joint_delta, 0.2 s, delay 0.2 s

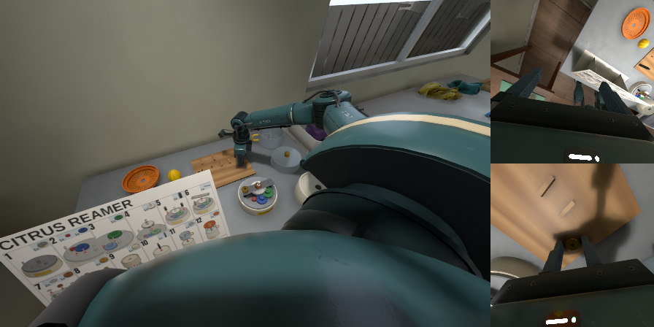R joints 68 56 -93 77 -97 65 -21, 485 -386 826, 1 2 -100, 68 -73 -1, 36. L joints 114 45 -86 72 -79 115 -150, 505 313 1252, 0 0 -100, 0 -100 0, 110. Torso joints 455. Base. Head -42 48. Camera 88 -53 1381, 50 -45 -74, -67 -74 0

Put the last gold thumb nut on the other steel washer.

R499500498503493495505464 B500500500
